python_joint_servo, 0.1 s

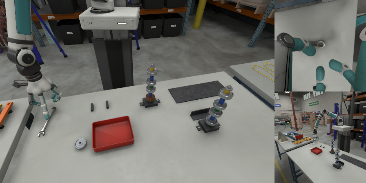R joints 24 52 102 1 26 -158, 530 -206 61, 0 1 -100, -69 72 0, 35, tips 0 -26 132, 112 -36 130, 15 21 132, -15 20 132, -112 -37 130. Torso joints 767. Base. Camera 999 274 575, -74 -6 -67, -7 100 -1
arm.servo_j([0.416, 0.907, 1.789, 0.014, 0.447, -2.760])
arm.gripper.move(0.035)
arm.move_thumb(0.000, -0.026, 0.132)
arm.move_index(0.112, -0.036, 0.130)
arm.move_middle(0.015, 0.021, 0.132)
arm.move_ring(-0.015, 0.020, 0.132)
arm.move_little(-0.112, -0.037, 0.130)
torso.move(0.767)
base.move(0.000, 0.000, 0.000)

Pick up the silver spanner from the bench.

arm.servo_j([0.420, 0.916, 1.782, 0.001, 0.439, -2.762])
arm.gripper.move(0.036)
arm.move_index(0.113, -0.036, 0.129)
arm.move_ring(-0.015, 0.021, 0.132)
arm.move_little(-0.113, -0.037, 0.129)
